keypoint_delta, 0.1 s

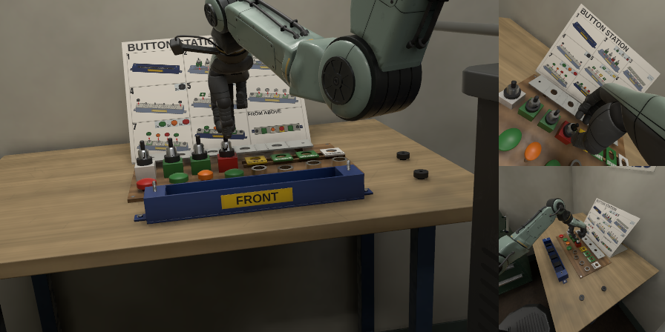R -64 238 1065, 0 100 0, -10 0 99, 28, tips 20 33 149, 31 79 149, 8 80 149, -13 49 80. Base. Camera 331, -2 29 96, 100 7 0

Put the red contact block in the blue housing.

R497521504498500507500500492t500506500i500497500m500496500r500500500 B500500500
